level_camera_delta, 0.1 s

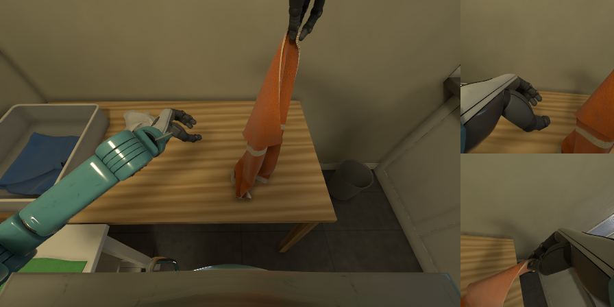R 134 186 436, -1 99 12, 66 -9 75, 0, tips 16 38 125, 22 51 126, 3 46 125. L -98 406 370, 61 71 36, 43 9 -90, 36, tips 15 -22 124, 21 -72 126, 4 -72 125. Base. Head 0 54. Camera 758, 0 81 58, 100 0 0

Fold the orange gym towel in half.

R500500500t502531485i497478490m502492495 L500500500t500500500i500500500m500500500 B500500500
